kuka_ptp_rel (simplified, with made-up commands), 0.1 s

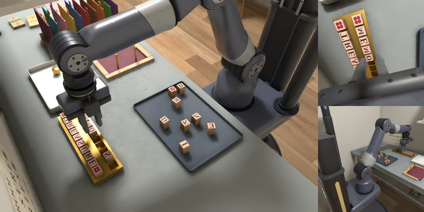R joints 3 39 57 0 84 85, 597 -26 852, 0 1 -100, -100 -3 0, 26. Torso joints 284. Base. Camera 706 423 1390, -39 -55 -74, -82 58 0

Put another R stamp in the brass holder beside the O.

PTP_REL {A1 -0.27, A2 -2.73, A3 4.32, A4 -0.02, A5 -1.47, A6 -6.59}
